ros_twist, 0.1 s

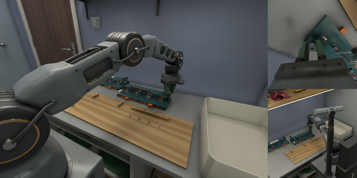R 659 -181 86, 0 0 -100, -75 66 0, 25. Base. Camera 11 -287 377, 81 42 -41, 46 -89 1

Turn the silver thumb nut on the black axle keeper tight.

twist: {linear: {x: 0.000, y: 0.000, z: 0.000}, angular: {x: 0.00, y: 0.00, z: -2.12}}
gripper: {position: 0.035}
cmd_vel: {linear: {x: 0.000, y: 0.000}, angular: {z: 0.00}}
